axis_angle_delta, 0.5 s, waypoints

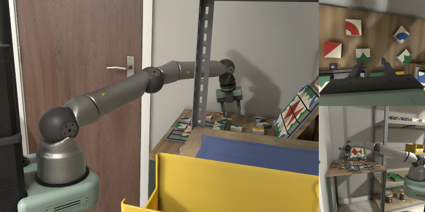R 832 19 47, 31 1 -95, 67 -71 21, 56. Base. Camera -231 -885 443, 56 78 -27, 82 -58 3

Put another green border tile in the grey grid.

position: -0.1 0.8 0.3; rotation: -0.39 0.03 0.92 60.1
base: 0.0 0.0 0.0
